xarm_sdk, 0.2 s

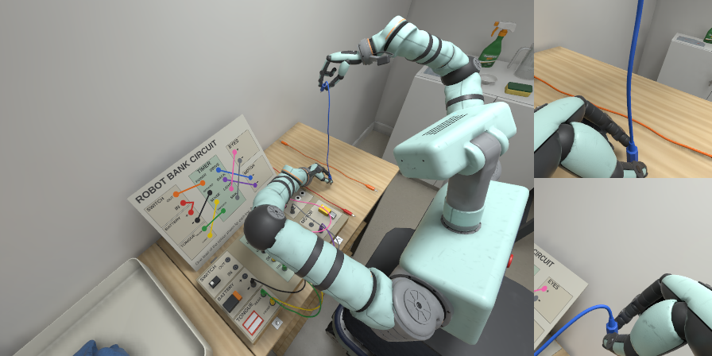R 562 -131 1189, 23 45 -86, 90 24 36, 2, tips 13 29 104, 13 49 106, 5 38 54. L 474 -82 875, -64 -48 -60, -68 71 15, 11, tips 13 -23 105, 13 -56 106, 6 -37 62. Base. Camera 221 446 1568, 48 -43 -77, -74 -67 -9
right.set_servo_cartesian([561.7, -131.1, 1188.9, 157.2, -20.5, 113.2])
right.set_gripper_position(16)
right.move_thumb(12.7, 29.3, 104.2)
right.move_index(13.3, 49.3, 105.7)
right.move_middle(5.3, 37.6, 54.4)
left.set_servo_cartesian([474.1, -81.5, 875.1, 165.9, -51.6, -125.2])
left.set_gripper_position(120)
left.move_thumb(12.9, -22.6, 104.6)
left.move_index(13.1, -56.2, 105.8)
left.move_middle(5.6, -36.9, 62.2)
base.move(0.0, 0.0, 0.0)

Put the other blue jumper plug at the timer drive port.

right.set_servo_cartesian([561.5, -131.4, 1189.0, 157.2, -20.5, 113.2])
right.set_gripper_position(0)
right.move_thumb(13.6, 36.1, 102.3)
right.move_index(14.2, 43.5, 104.0)
right.move_middle(5.3, 37.6, 54.1)
left.set_servo_cartesian([474.1, -81.6, 875.4, 165.9, -51.6, -125.2])
left.set_gripper_position(119)
left.move_thumb(12.8, -22.7, 104.6)
left.move_index(12.3, -56.9, 105.8)
left.move_middle(5.6, -37.0, 62.2)
